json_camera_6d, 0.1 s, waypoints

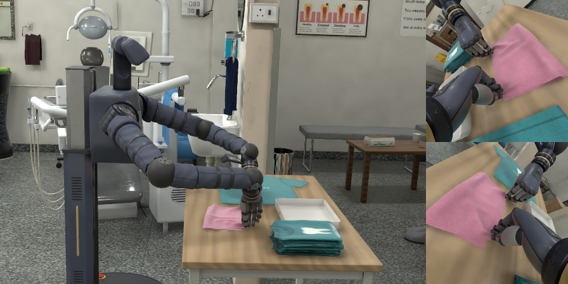R 116 289 1966, -3 98 21, 7 -21 98, 0, tips 15 41 125, 22 53 126, 4 48 124, -13 47 121, -28 49 109. L 130 252 2141, -3 98 20, -5 -20 98, 0, tips 14 -41 125, 22 -51 126, 3 -46 124, -13 -47 122, -27 -49 110. Base. Camera 705, 3 -98 -21
{"right": {"position": [0.116, 0.289, 1.966], "rotation": [-0.997, -0.048, 0.063, 0.071, -0.210, 0.975], "gripper": 0.000, "thumb": [0.015, 0.041, 0.125], "index": [0.022, 0.053, 0.126], "middle": [0.004, 0.048, 0.124], "ring": [-0.013, 0.047, 0.121], "little": [-0.028, 0.049, 0.109]}, "left": {"position": [0.130, 0.252, 2.141], "rotation": [-0.998, -0.021, -0.053, -0.047, -0.205, 0.978], "gripper": 0.000, "thumb": [0.014, -0.041, 0.125], "index": [0.022, -0.051, 0.126], "middle": [0.003, -0.046, 0.124], "ring": [-0.013, -0.047, 0.122], "little": [-0.027, -0.049, 0.110]}, "base": [0.000, 0.000, 0.000]}

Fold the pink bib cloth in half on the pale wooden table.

{"right": {"position": [0.116, 0.289, 1.966], "rotation": [-0.996, -0.052, 0.073, 0.083, -0.208, 0.975], "gripper": 0.000, "thumb": [0.020, 0.080, 0.105], "index": [0.018, 0.028, 0.114], "middle": [0.005, 0.040, 0.120], "ring": [-0.013, 0.047, 0.121], "little": [-0.028, 0.049, 0.109]}, "left": {"position": [0.130, 0.252, 2.141], "rotation": [-0.998, -0.021, -0.060, -0.054, -0.204, 0.977], "gripper": 0.000, "thumb": [0.020, -0.078, 0.104], "index": [0.018, -0.029, 0.115], "middle": [0.005, -0.039, 0.120], "ring": [-0.013, -0.047, 0.122], "little": [-0.027, -0.049, 0.110]}, "base": [0.000, 0.000, -0.001]}
